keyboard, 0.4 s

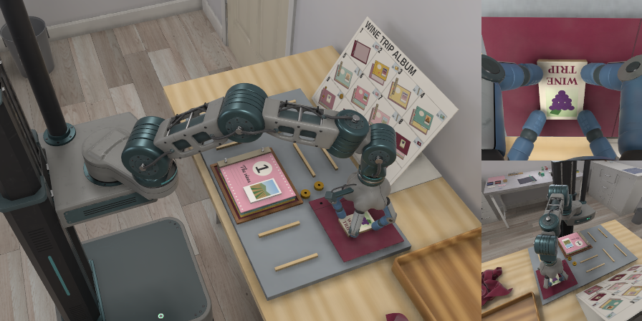R 284 1056 757, 0 100 0, 40 0 92, 63, tips 0 -41 155, 41 0 156, 0 41 156, -41 0 156. Base. Camera 1111, 0 74 67, 100 0 0

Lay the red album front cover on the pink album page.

> d1 r13 w1 x15 middle 0 1 1
